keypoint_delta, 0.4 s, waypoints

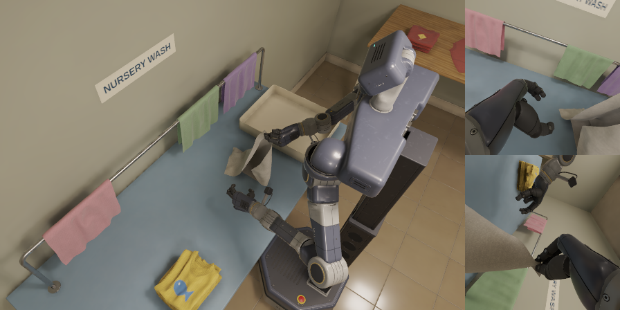R 178 1086 947, -82 34 45, -49 -4 -87, 0, tips 15 39 125, 25 48 125, 4 47 125, -10 43 56, -22 42 51. L 73 1234 771, 4 56 83, 99 11 -12, 57, tips 15 -11 124, 23 -83 125, 6 -83 125, -10 -40 66, -22 -39 60. Base. Camera 2218, 2 79 61, 100 -3 0

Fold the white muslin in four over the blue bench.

R500500500502500504498499496t502520492i495491496m501492495r500500500l500500500 L500500500495500501504501500t501500500i500500500m500500500r500500500l500500500 B500500500
